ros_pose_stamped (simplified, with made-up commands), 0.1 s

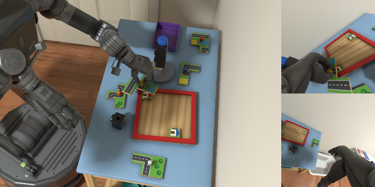R 402 -123 283, 0 0 -100, 100 0 0, 96, tips 15 -12 123, 21 106 124, 4 106 125, -13 107 122, -28 104 102. L 493 231 82, 0 0 -100, -90 -44 0, 8, tips 15 -34 125, 23 -57 126, 7 -57 126, -10 -41 63, -21 -40 56. Base. Camera 868 -474 1162, -27 50 -82, 88 48 1
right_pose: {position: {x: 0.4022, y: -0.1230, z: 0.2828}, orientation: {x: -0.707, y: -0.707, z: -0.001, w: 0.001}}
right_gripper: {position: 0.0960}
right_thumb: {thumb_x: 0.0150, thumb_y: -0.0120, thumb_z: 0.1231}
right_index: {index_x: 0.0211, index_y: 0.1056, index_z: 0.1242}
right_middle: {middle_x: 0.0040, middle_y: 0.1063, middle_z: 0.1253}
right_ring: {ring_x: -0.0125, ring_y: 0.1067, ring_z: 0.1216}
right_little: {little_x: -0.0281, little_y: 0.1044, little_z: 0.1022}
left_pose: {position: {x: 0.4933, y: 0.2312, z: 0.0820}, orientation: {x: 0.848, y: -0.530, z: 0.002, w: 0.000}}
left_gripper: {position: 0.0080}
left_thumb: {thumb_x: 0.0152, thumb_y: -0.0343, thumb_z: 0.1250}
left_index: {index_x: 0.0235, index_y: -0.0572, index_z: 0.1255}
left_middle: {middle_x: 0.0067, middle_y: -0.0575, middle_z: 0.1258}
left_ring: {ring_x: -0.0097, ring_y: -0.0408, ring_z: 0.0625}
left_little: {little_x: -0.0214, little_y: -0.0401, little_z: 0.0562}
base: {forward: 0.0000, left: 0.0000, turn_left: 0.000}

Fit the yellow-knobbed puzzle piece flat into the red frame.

right_pose: {position: {x: 0.4022, y: -0.1233, z: 0.2828}, orientation: {x: -0.707, y: -0.707, z: -0.001, w: 0.001}}
left_pose: {position: {x: 0.5418, y: 0.2150, z: 0.0783}, orientation: {x: 0.904, y: -0.429, z: 0.002, w: 0.000}}
left_gripper: {position: 0.0000}
left_thumb: {thumb_x: 0.0153, thumb_y: -0.0389, thumb_z: 0.1239}
left_index: {index_x: 0.0231, index_y: -0.0557, index_z: 0.1250}
left_middle: {middle_x: 0.0065, middle_y: -0.0542, middle_z: 0.1246}
left_ring: {ring_x: -0.0098, ring_y: -0.0410, ring_z: 0.0625}
left_little: {little_x: -0.0210, little_y: -0.0395, little_z: 0.0566}
base: {forward: 0.0001, left: -0.0001, turn_left: 0.000}
